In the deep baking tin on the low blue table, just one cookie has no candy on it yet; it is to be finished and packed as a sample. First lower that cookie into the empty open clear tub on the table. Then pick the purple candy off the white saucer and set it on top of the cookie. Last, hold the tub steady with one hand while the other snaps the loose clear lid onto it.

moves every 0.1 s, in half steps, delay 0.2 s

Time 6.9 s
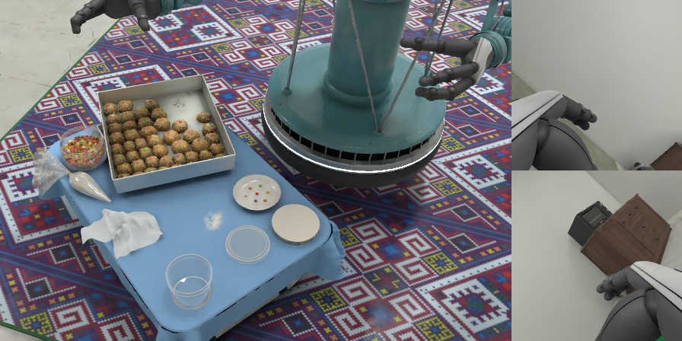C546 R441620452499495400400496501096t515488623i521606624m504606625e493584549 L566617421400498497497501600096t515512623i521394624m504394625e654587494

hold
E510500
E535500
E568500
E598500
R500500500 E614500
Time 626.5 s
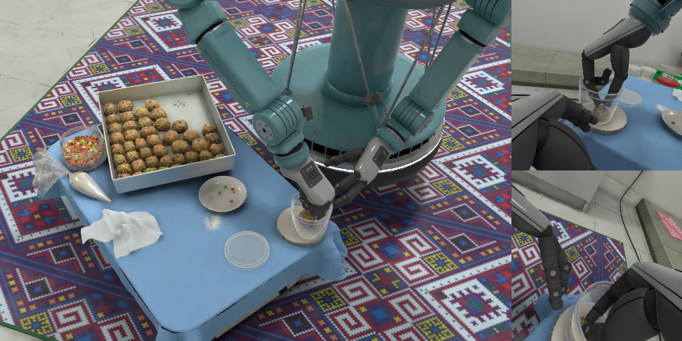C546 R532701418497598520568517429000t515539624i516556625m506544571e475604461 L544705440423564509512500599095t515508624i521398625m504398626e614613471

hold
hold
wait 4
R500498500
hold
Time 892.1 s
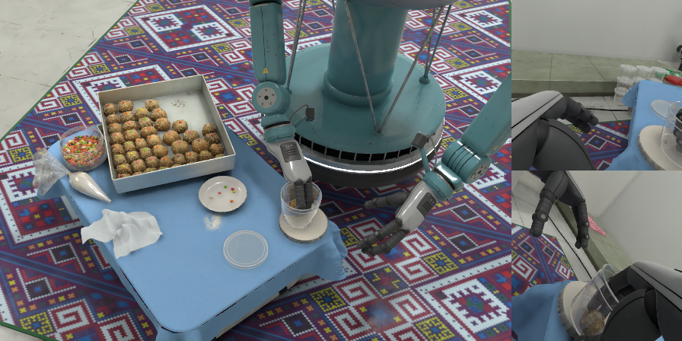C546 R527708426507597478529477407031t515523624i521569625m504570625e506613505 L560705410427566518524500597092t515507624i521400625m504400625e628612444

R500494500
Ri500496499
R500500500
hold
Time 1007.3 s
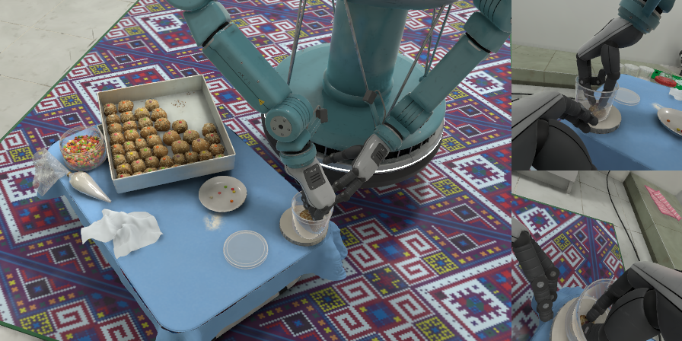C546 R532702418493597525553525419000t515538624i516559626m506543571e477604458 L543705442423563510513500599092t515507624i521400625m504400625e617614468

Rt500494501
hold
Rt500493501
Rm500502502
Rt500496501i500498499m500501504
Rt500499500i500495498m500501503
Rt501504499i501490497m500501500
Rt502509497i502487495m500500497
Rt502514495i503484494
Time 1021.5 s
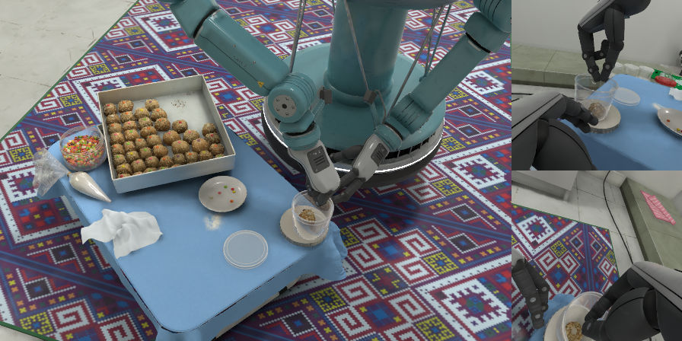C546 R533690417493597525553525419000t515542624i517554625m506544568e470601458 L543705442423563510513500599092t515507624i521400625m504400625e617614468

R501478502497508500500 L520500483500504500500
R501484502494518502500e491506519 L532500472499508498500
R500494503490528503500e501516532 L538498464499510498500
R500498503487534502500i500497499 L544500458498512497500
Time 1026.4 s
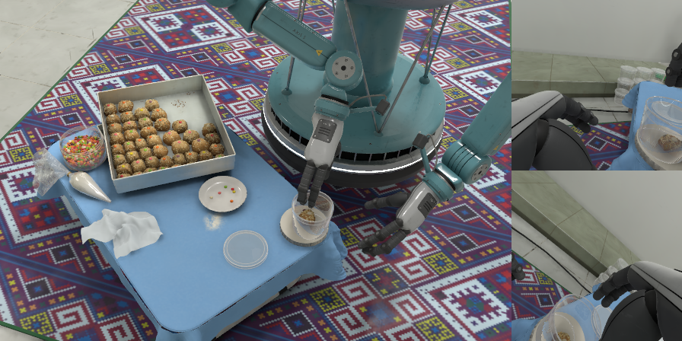C546 R534686418495599491456490411066t515508624i521589625m504589625e491614484 L561705410426565518524501597092t515507624i521400625m504400625e628612444

R500508500t500503500i500495500m500495500e499498491
R500508500i500498500m500499500
Rt501513498i500491499m500495499
R500502500t500501500i500498500m500499500
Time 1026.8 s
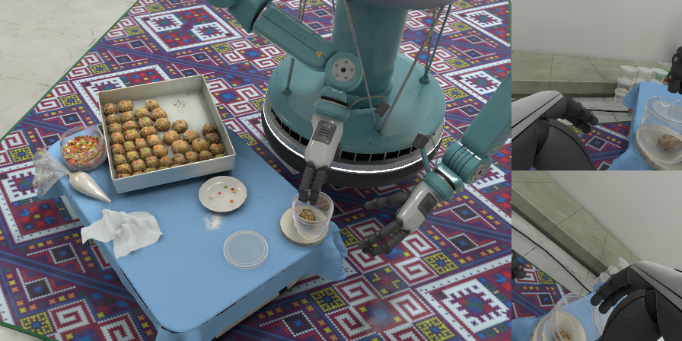C546 R534687418495599490456489411049t515515624i521580625m504580625e491614483 L561705410426565518524501597092t515507624i521400625m504400625e628612444

Rt500510498i500492499m500495499
Rt499494500i500502500m500500501
Rt500495500
R500506500t500493501m500502500
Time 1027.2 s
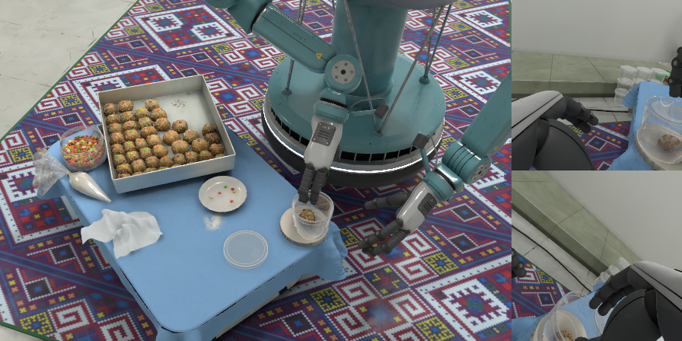C546 R534688418495599491456490411036t515523623i521573625m504576625e491614483 L561705410426565518524501597092t515507624i521400625m504400625e628612444

R500512500
R500520503498500501500
R498526501497500502500
R498534501497500502500
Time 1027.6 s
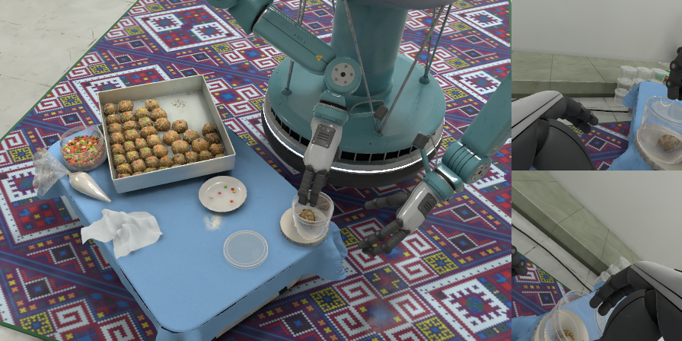C546 R534690418495599490456489411046t515516624i521577625m504577625e492614483 L560705410426565518524501597092t515507624i521400625m504400625e628612444

R498536501
R498536501497500500500
R497536500
R499534498
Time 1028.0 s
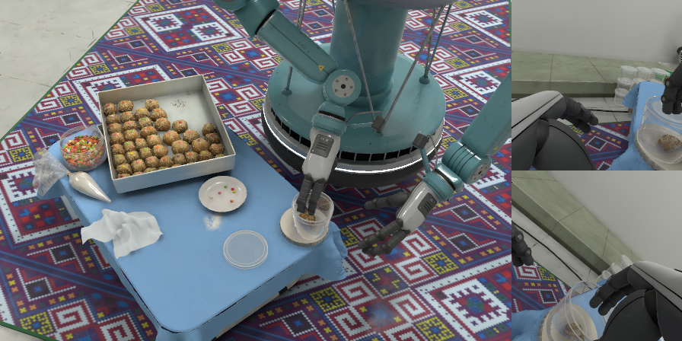C546 R533698419494599488456487411046t515516624i521577625m504578625e496614482 L561705410426565518524501597092t515507624i521400625m504400625e628612444

R497530500
R499522498
R499516498
hold
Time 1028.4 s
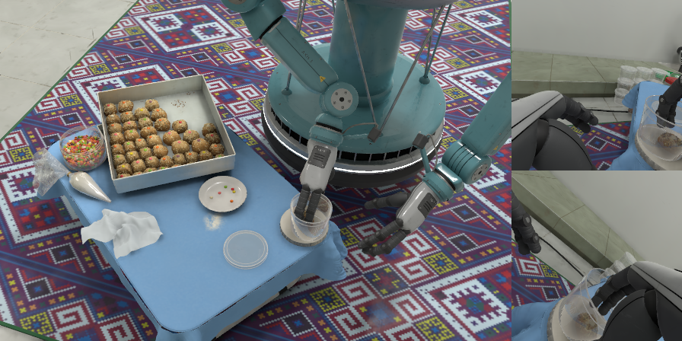C546 R533704418494599488456486411046t515516624i521577625m504578625e500614480 L561705410426565518524501597092t515507624i521400625m504400625e628612444

hold
hold
R497502500
R497504500501502502500
R499506498
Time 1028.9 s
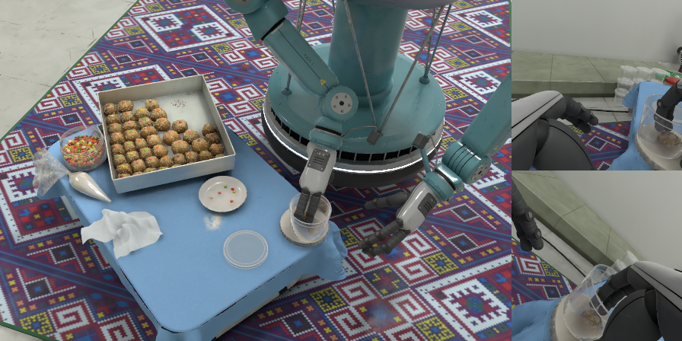C546 R533705418494599488456486411046t515516624i521577625m504578625e501614479 L561705410426565518524501597092t515507624i521400625m504400625e628612444

R500506500
R500506500
hold
R500504500
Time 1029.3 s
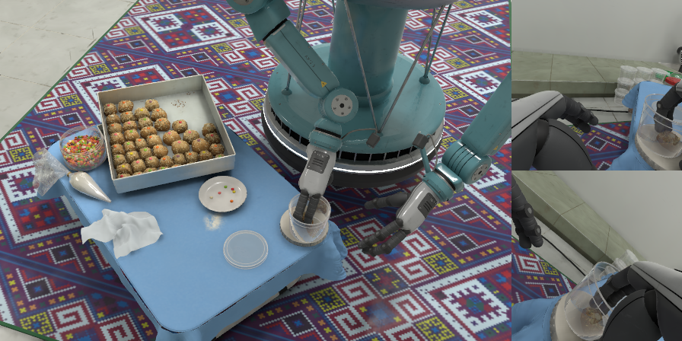C546 R533706418493599488456486411046t515516624i521577625m504578625e503614478 L561705410426565518524501597092t515507624i521400625m504400625e628612444

hold
R500500500
hold
hold
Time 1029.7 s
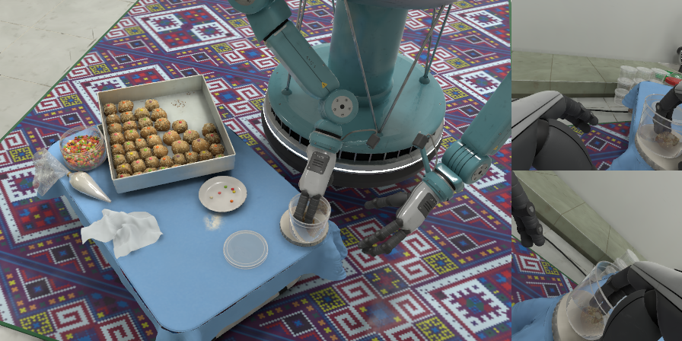C546 R533706418494599488456487411046t515516624i521577625m504578625e503613478 L561705410426565518524501597092t515507624i521400625m504400625e628612444

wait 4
R497498502t500497500i500504500m500503500
R495498504497498500500t500491500i500508500m500507500
Rt500492500
R501500502t500495500
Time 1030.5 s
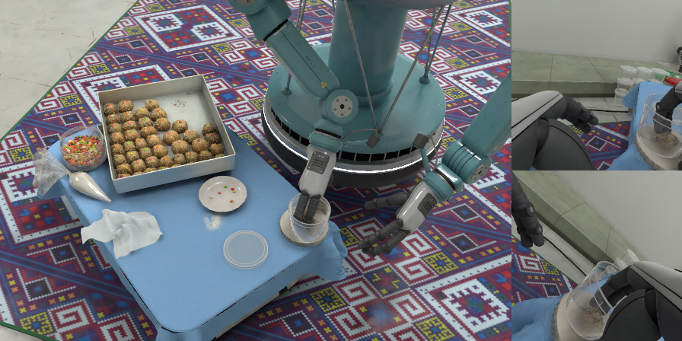C546 R532706418493599488456486411049t515515624i521578625m504579625e502614479 L561705410426565518524501597092t515507624i521400625m504400625e628612444

R501500502498500501500
R502502503497500502500
R502502503
R502502503498500501500
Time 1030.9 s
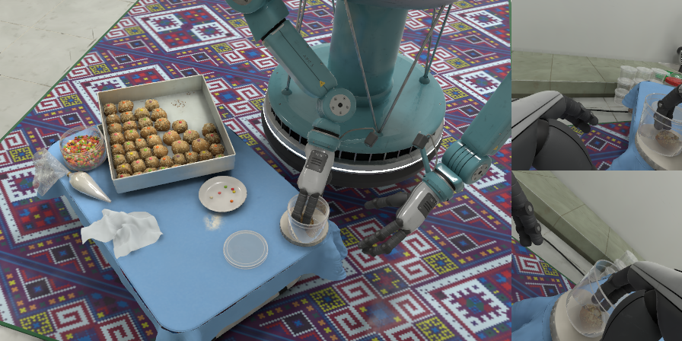C546 R532706419493599486457485411061t515509624i521584625m504584625e502614479 L561705410426565518524501597092t515507624i521400625m504400625e628612444

R501504502498500501500
R501504502497500500500
R498504501
R498506501
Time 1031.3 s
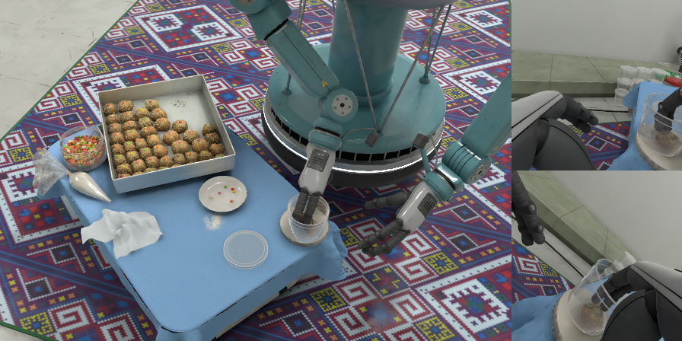C546 R533707419492599485457483411061t515509624i521584625m504584625e504614479 L561705410426565518524501597092t515507624i521400625m504400625e628612444

hold
R501502502
hold
R500502500
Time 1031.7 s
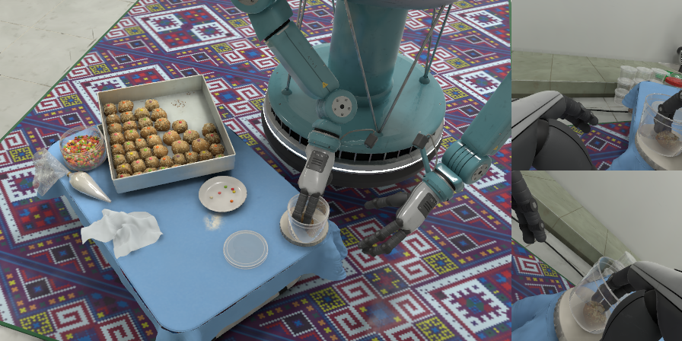C546 R533708419493598484457482412061t515509624i521585625m504585625e504613479 L561705410426565518524501597092t515507624i521400625m504400625e628612444

hold
hold
hold
R503500500e499498491
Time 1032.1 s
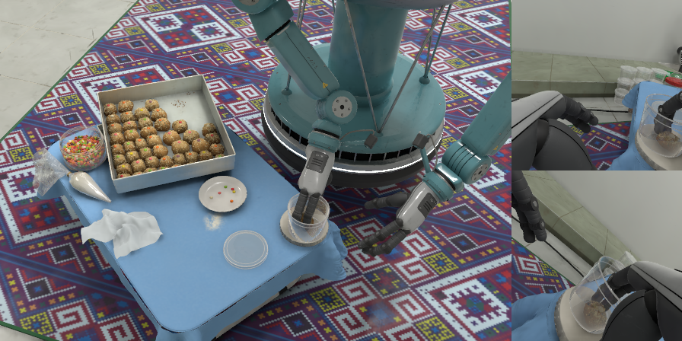C546 R533708420493598484457482412061t515509624i521585625m504585625e505613479 L561705410426565518524501597092t515507624i521400625m504400625e628612444

R504500502e497498490
R504500505e500498493
R505500506e500500497
R505500506e502500499
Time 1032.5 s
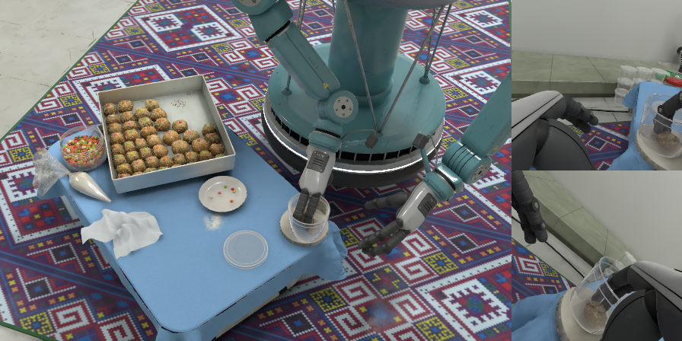C546 R533708420493598484457482412061t515509624i521585625m504585625e504613477 L561705410426565518524501597092t515507624i521400625m504400625e628612444

R506500505e503500500
R508500507
R506500508
R505500506
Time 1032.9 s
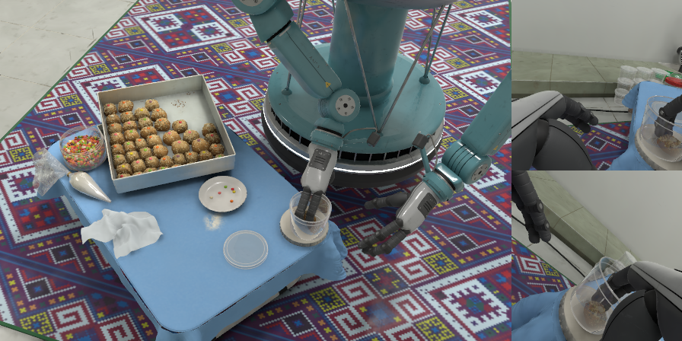C546 R534708421493598484457482412061t515509624i521585625m504585625e505613477 L560705410426565518524501597092t515507624i521400625m504400625e627612444

R505500506
R506500505
hold
R501500502
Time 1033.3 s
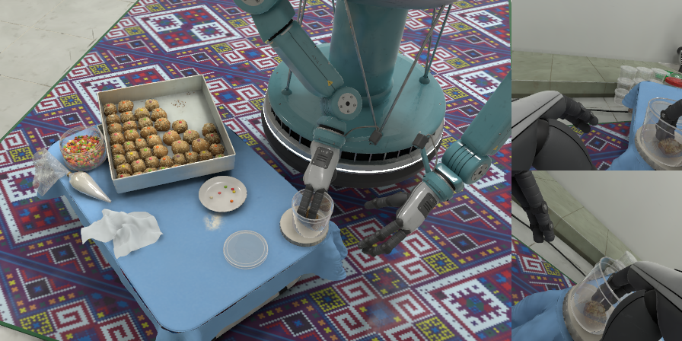C546 R536708423493598484457483412061t515509624i521585625m504585625e506613478 L561705410426565518524501597092t515507624i521400625m504400625e628612444

hold
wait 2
R500500500
R503500500
R504500502
